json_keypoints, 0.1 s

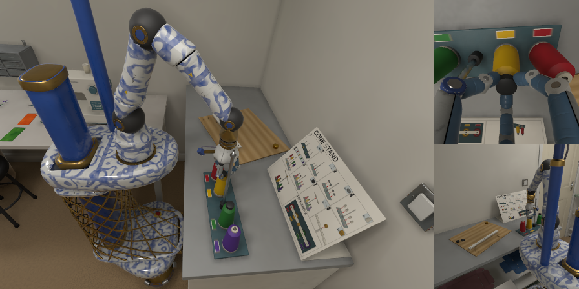R 408 -138 986, 1 0 -100, 50 87 1, 21, tips 0 -18 145, 15 10 145, -16 9 145. Base. Camera 274 -671 1603, 13 74 -66, 99 -10 9
{"arm": {"points": [406.7, -138.0, 1105.8, 397.9, -155.5, 985.7, 418.2, -120.2, 986.0], "thumb": [0.0, -18.1, 145.3], "index": [15.2, 9.7, 145.0], "middle": [-16.4, 9.4, 145.2]}, "base": [0.0, 0.0, 0.000]}

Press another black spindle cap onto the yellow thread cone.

{"arm": {"points": [407.8, -138.8, 1105.7, 402.2, -149.8, 985.6, 415.1, -127.4, 985.7], "thumb": [0.0, -5.4, 139.3], "index": [-1.0, -0.2, 136.3], "middle": [0.8, -1.2, 135.9]}}
